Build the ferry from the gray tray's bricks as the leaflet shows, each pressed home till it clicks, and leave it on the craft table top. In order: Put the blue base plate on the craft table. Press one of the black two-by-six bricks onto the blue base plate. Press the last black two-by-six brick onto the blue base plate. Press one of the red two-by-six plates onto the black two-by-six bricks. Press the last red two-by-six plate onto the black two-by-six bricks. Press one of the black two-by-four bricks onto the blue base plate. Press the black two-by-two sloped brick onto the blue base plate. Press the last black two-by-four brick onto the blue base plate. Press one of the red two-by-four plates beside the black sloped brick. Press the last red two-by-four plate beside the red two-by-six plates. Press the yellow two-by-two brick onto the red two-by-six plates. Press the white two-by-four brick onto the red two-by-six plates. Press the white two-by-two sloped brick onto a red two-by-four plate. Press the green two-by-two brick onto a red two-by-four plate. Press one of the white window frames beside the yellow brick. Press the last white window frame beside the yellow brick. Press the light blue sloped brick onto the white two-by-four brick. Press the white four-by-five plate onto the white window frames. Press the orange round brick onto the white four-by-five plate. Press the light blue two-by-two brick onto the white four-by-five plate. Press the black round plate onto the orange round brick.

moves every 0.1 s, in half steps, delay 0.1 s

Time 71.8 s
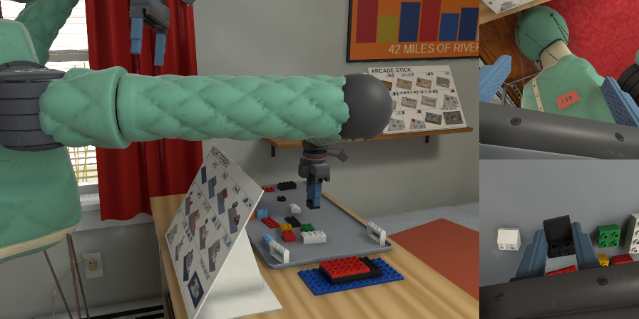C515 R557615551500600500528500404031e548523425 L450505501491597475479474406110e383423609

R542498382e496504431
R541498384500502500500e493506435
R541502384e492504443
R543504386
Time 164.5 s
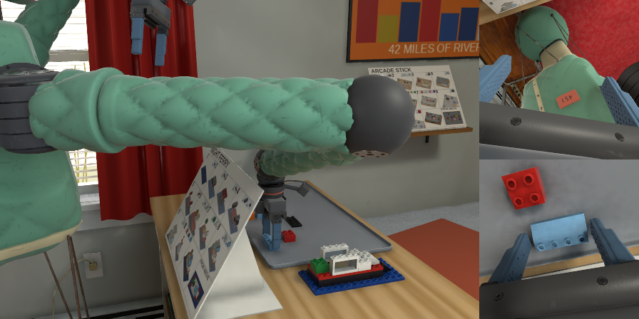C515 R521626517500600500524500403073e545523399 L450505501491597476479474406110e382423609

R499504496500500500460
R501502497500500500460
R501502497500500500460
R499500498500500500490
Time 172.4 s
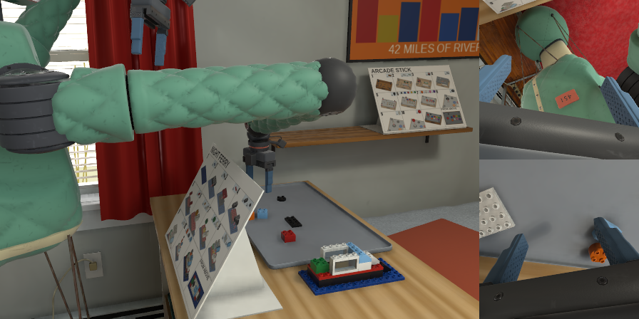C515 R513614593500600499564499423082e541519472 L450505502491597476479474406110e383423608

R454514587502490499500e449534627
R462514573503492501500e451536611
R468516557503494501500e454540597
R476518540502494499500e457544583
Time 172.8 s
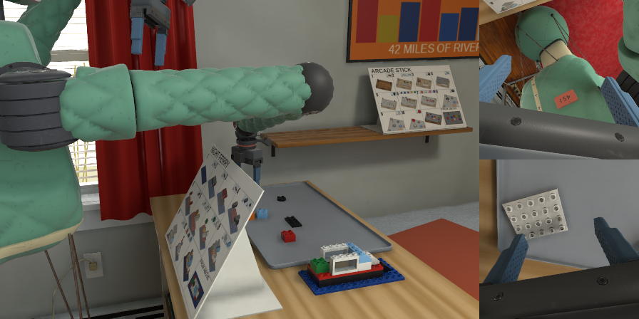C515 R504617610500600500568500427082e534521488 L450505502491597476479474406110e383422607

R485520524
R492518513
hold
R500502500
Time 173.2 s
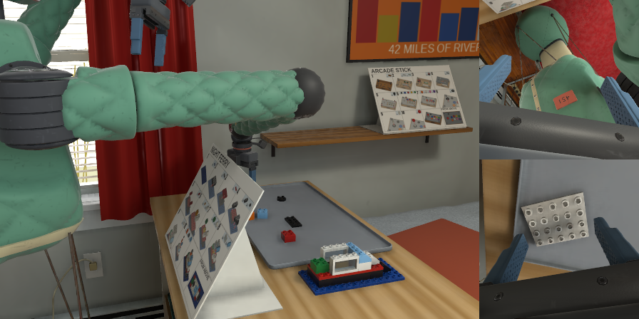C515 R502621614500600500570500428082e532524492 L450505501491597476479474406110e384421606

hold
hold
hold
hold
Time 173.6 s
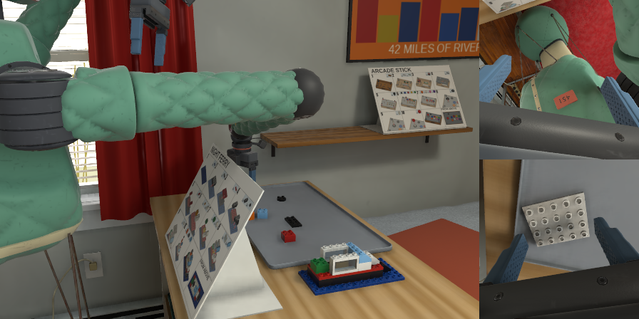C515 R502620614500600500570500428082e532524493 L450505501491597476479474406110e384422607

R500502500
hold
R501500497
hold
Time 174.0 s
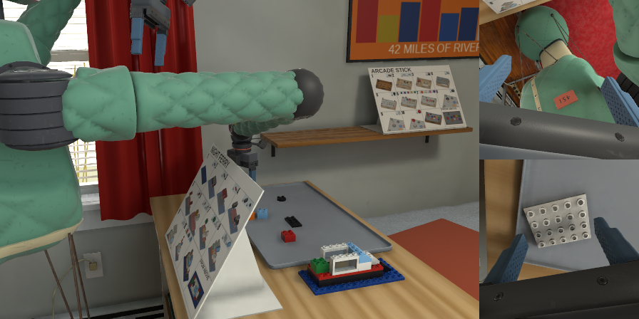C515 R502621615500600500570500428082e531524493 L450505501491597476479474406110e384422607

hold
R499514496
R501528497
R499530498
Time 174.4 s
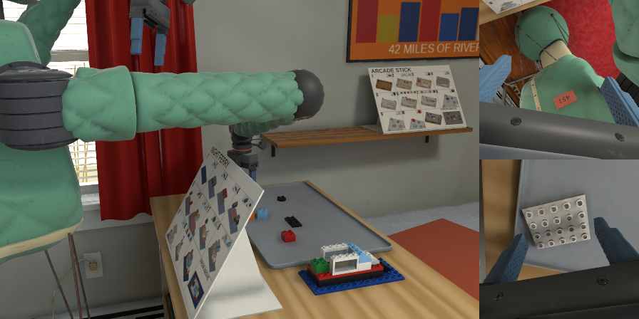C515 R502623614500600500570500428082e531526493 L450505501491597476479474406110e384422607

R499524498
R499516498
R501510497500500500460
R501504497500500500460
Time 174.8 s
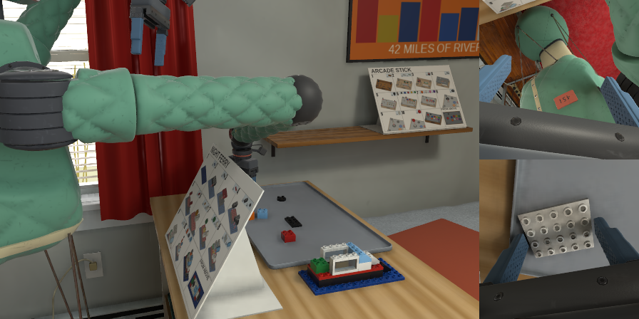C515 R502627615500600500570500428082e531528494 L450505501491597476479474406110e384422607

R499500496500500500460
R499498496500500500460
R499500496500500500490
R501500497502500499490
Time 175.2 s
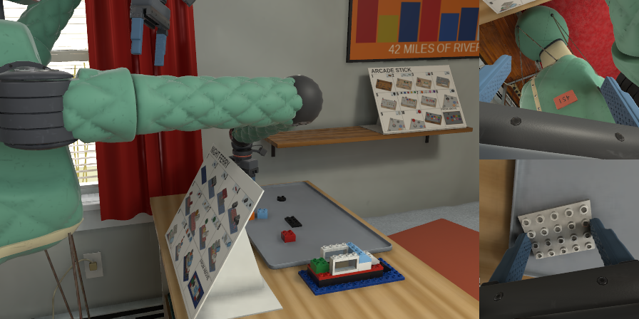C515 R502627614500600500570500428073e531528493 L450505501491597476479474406110e384422607

R499498498502500499490
R499486498
R501472494
R508466480500496500500
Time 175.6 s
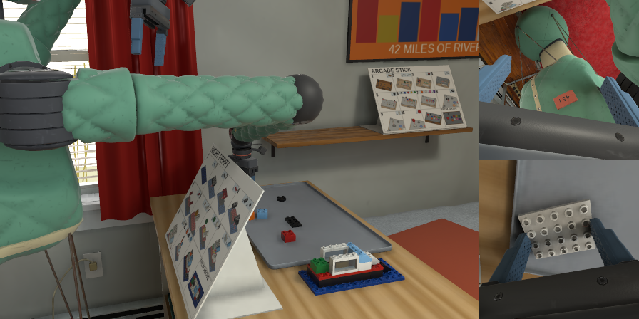C515 R502624614500600500570500428073e532526493 L450505501491597476479474406110e384422607

R516470459500490500500
R528476426500484500500
R541476399500478500500
R547478386498476501500
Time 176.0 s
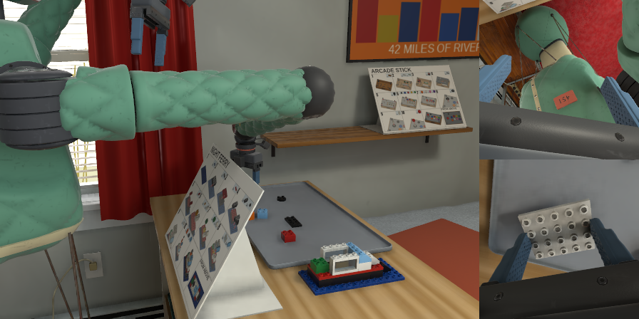C515 R508618600500600501577500437073e538522478 L450505502491597475479474406110e384422606

R544482385498476501500e523498440 Le490540550
R545484387498476501500
R544484392500476500500
R544486392499476498500
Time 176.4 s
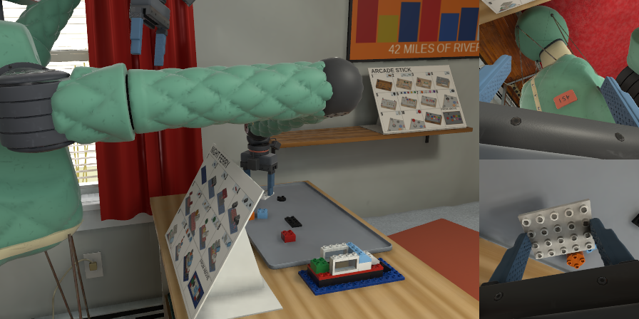C515 R517614576500600501587501451073e545518455 L450505500491597476479475406110e383422607

R546488391497476499500
R547490393498476501500e510498427
R548490390498476501500e506496422 Le497530535
R544490388500476500500e502498422
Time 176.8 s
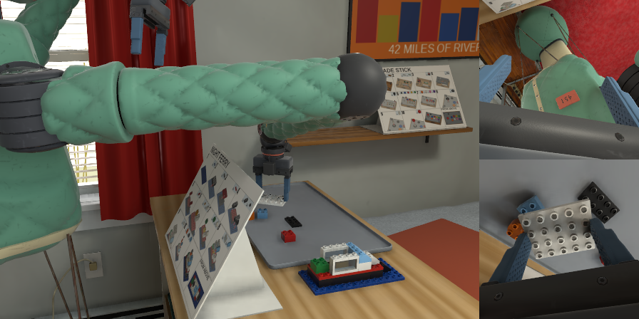C515 R527611554500600501595500468073e547514431 L450505501491597475479474406110e383422609

R543492386500476500500e498504425
R545486387500476500500
R543492386498476501500
R544496388498478501500
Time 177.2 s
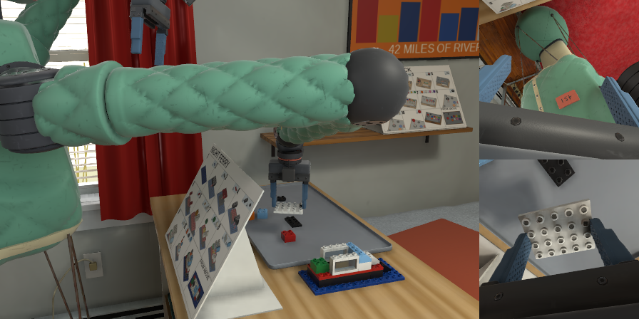C515 R537608529500600501599500486073e545514405 L450505501491597476479474406110e383423608

R544496392499478498500e486502431
R546494391499476498500e482500433
R543494391500476500500e480504432
R544496385498476501500e477506432
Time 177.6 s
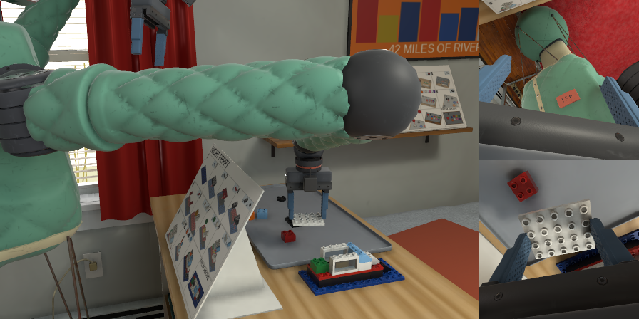C515 R546607507500600500600500503073e539514382 L450505501491597475479474406110e382423609

R545500387500476500500e474508435
R546502384500476500500e472512439
R543502391500478500500e473512444
R532506414500482500500e484508472
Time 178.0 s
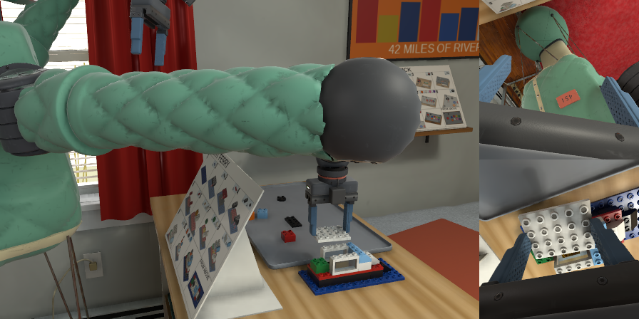C515 R556607483500600501598500520073e529517360 L450505501491597476479474406110e382423609

R520510444497488499500
R510506472497494499500
R505502490500498500500
hold
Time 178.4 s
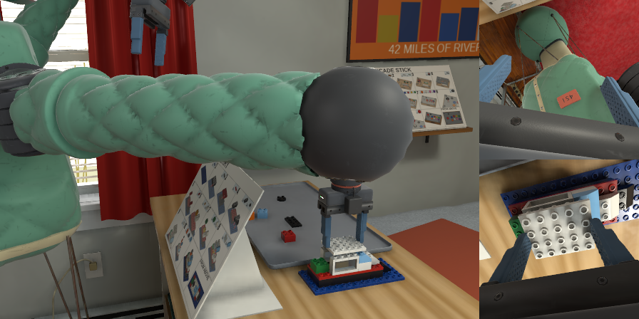C515 R558608476500600500597500526073e526518355 L450505501491597475479474406110e382424609

hold
hold
hold
R499500496
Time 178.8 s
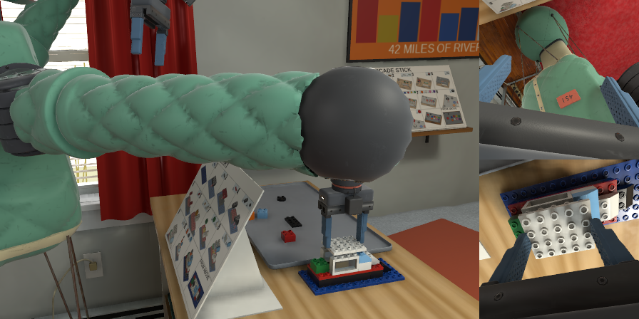C515 R559608476500600500597500526073e526518355 L450505501491597476479474406110e382423609

R498500494
hold
hold
R499502498
hold
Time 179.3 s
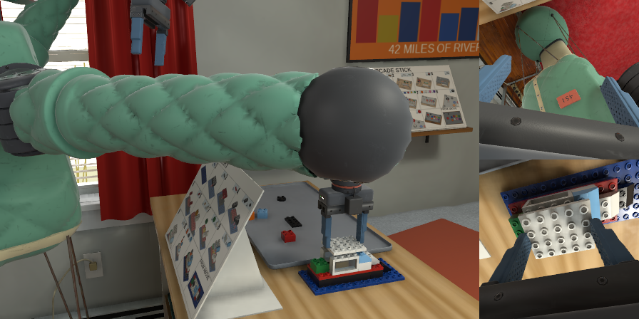C515 R558608476500600500597500526073e526518354 L450505501491597476479474406110e382423609

R499504498
R500510500
R500512500
R499512498
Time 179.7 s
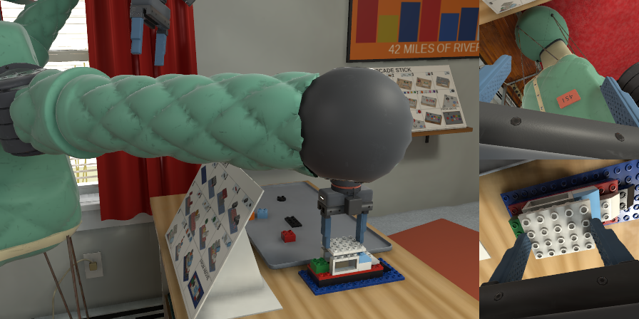C515 R558609476500600500597500526073e526518355 L450505501491597476479474406110e382423609

R501514497
R501518497
R499526496
R499536496
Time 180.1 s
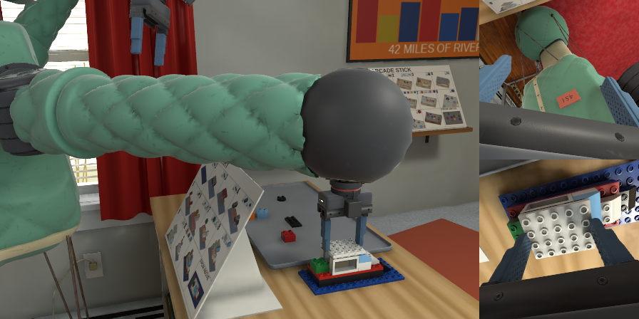C515 R558610476500600500597500526073e526518356 L450505501491597476479474406110e382423609

R499542496
hold
R499528496
R499510496
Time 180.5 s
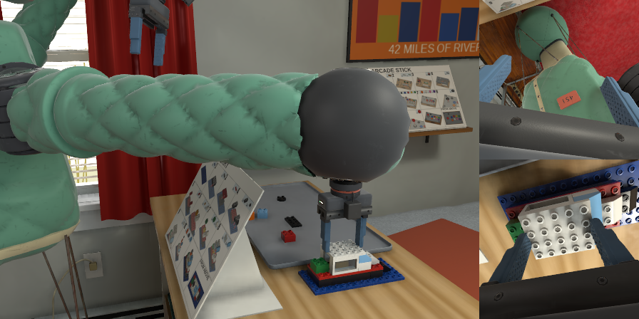C515 R558611476500600500597500526073e527519356 L450505501491597476479474406110e383424609

R499500496
hold
hold
hold
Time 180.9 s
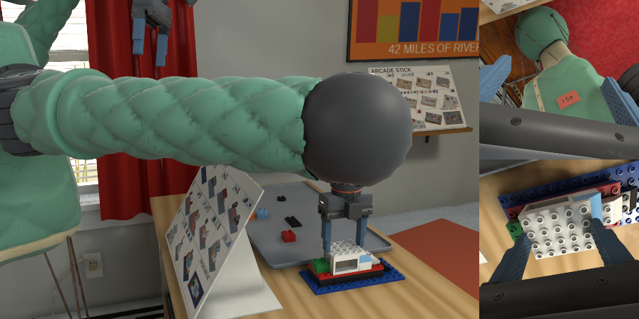C515 R559611476500600500597500526073e526519356 L451505501491597476479474406110e382424609

hold
hold
hold
R501500497500500500510
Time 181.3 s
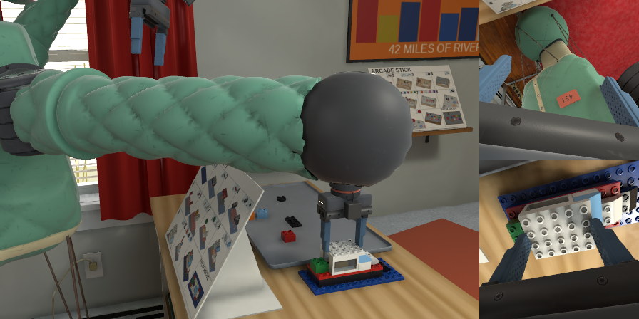C515 R558611476500600500597500526073e526519355 L450505501491597476479474406110e382423609

R501500497500500500509
hold
hold
R498498497
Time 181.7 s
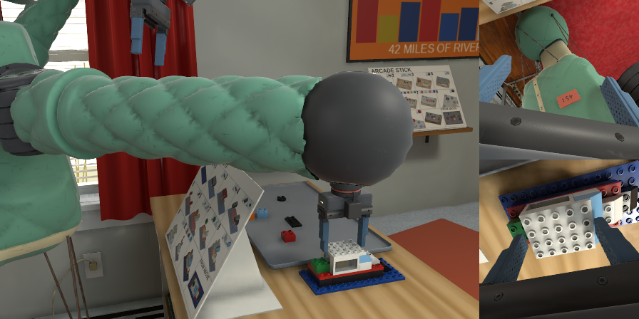C515 R558610476500600500597500526082e526519355 L450505501491597476479474406110e382423609

R498488497
R495480503500502500460e522484538
R486482519500508500500
R474490544500518500500
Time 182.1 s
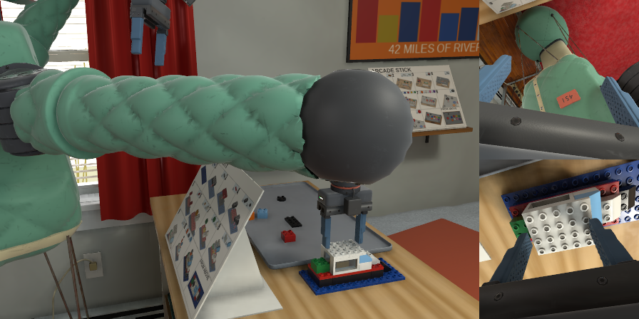C515 R558607477500600500597500525049e527517356 L450505501491597476479474406110e382424609

R454498573500528500500
R443502595500534500500e562486620
R436506604500538500500e562486631
R439506600500536500500e556492633
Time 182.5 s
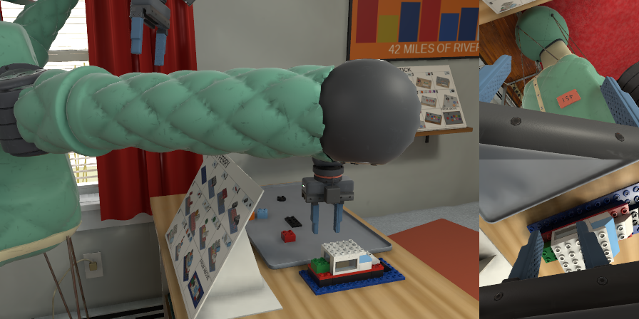C515 R548606494500600500600500504042e535515373 L450505501491597476479474406110e382424609

R435510602500538500500e553498642
R437510601502538499500e546500644
R437512601502538499500e540506648
R435514602501538502500e534508655
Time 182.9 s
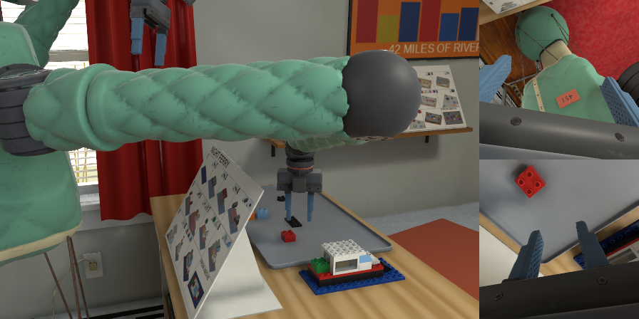C515 R535608516501600500597499476042e543514396 L450505501491597476479474406110e382423609

R437520601501538502500e526514657
R438518603502538499500e520516654
R437522601502538499500e513522654
R439522600502536499500e505526650 Le501528531
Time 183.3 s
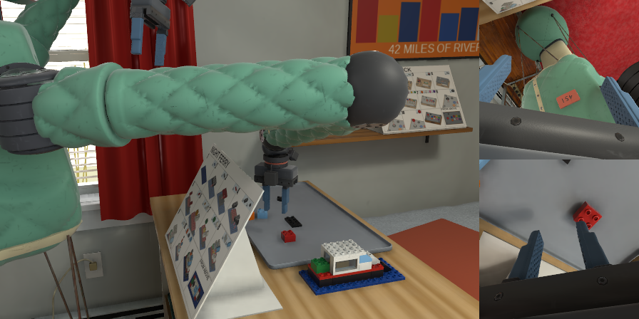C515 R521612539500600499587500450042e547516422 L450505501491597476479474406110e383422609

R439526600501536502500e498532650
R444530589501534502500e491534640
R458530568502526499500
R473532539502516499500
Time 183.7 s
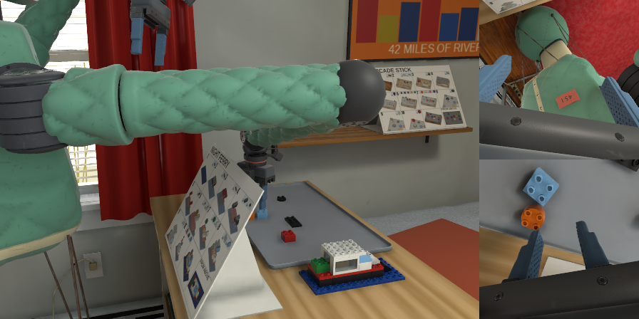C515 R509617560500600499571500430042e547520445 L450505501491597476479474406110e383423608

R488518515
hold
hold
hold
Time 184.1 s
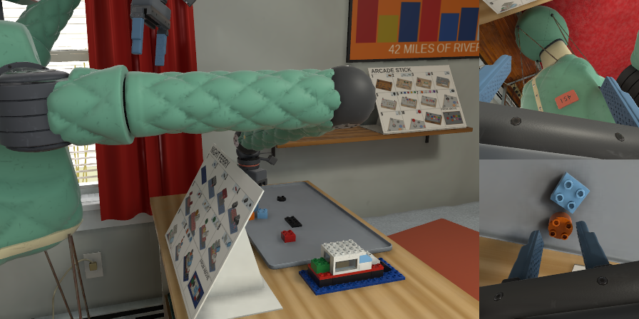C515 R507621564500600500568500426042e546521448 L450505501491597476479474406110e383422608

hold
hold
hold
R501504502
